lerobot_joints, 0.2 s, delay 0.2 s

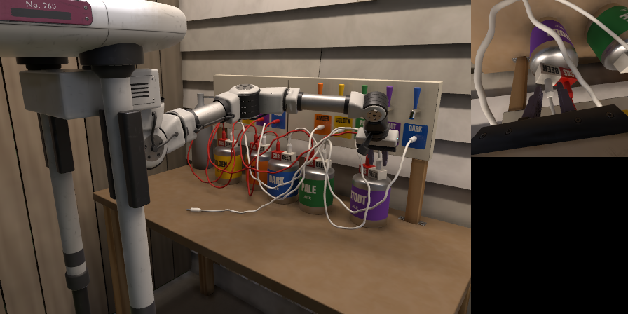R joints -2 102 97 70 111 81 98, 887 -321 219, 56 10 -83, -19 98 0, 28. Torso joints 642. Base. Camera -215 -724 539, 71 65 -27, 67 -74 -1
{"j1.pos": -1.7, "j2.pos": 101.7, "j3.pos": 97.1, "j4.pos": 70.2, "j5.pos": 110.5, "j6.pos": 81.0, "j7.pos": 98.1, "grip.pos": 26, "t1.pos": 642.2, "forward.pos": 0.0, "left.pos": 0.0, "turn_left.pos": 0.0}

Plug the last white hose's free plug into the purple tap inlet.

{"j1.pos": -4.6, "j2.pos": 107.1, "j3.pos": 93.4, "j4.pos": 75.6, "j5.pos": 106.2, "j6.pos": 84.7, "j7.pos": 101.0, "grip.pos": 33, "t1.pos": 641.9, "forward.pos": 0.2, "left.pos": -0.1, "turn_left.pos": 0.0}
